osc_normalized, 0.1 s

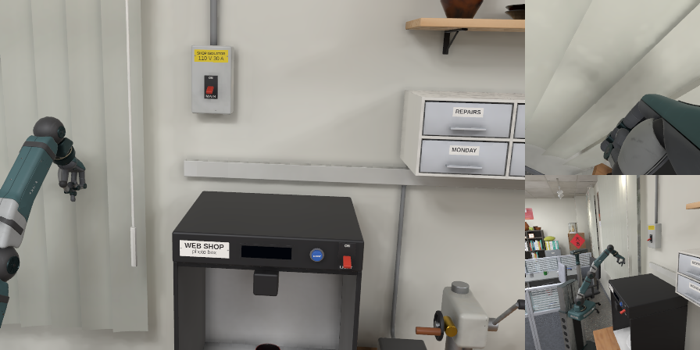R 466 298 1387, 0 0 -100, 82 57 0, 0, tips 21 44 81, 18 48 125, 6 44 74. Camera -146 -1231 1814, 64 74 -22, 76 -65 2

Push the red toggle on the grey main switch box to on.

[0.000, 0.003, 0.057, 0.000, 0.000, 0.000, 1.00, 0.000, 0.000, 0.000, 0.000, 0.000, 0.000, 0.000, 0.000, 0.000]
